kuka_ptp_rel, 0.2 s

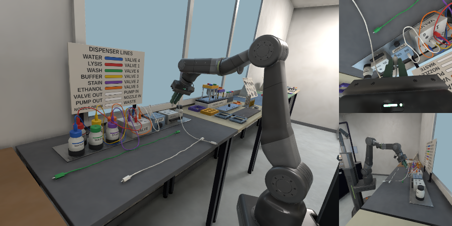R joints 33 28 66 5 58 18, 551 -381 186, 43 -19 -88, 75 62 22, 14. Torso joints 331. Base. Camera 370 615 410, 19 -94 -28, -97 -22 9

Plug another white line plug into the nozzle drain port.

PTP_REL {A1 3.34, A2 2.85, A3 -3.51, A4 0.84, A5 -3.10, A6 -8.89}
GRIP(0.2)
